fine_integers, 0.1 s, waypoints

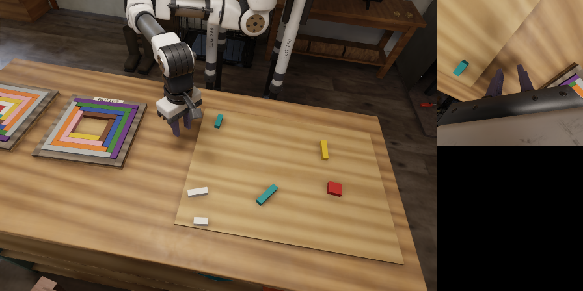R 656 -141 83, 0 0 -100, 82 -57 0, 31. Base. Camera 1125 13 641, -61 -6 -79, -17 98 6
65610,-14148,8284,-27783,-14599,31,3055,0,0,0

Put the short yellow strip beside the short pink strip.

64350,-6276,8204,-28927,-12065,25,3055,-28,-36,-3
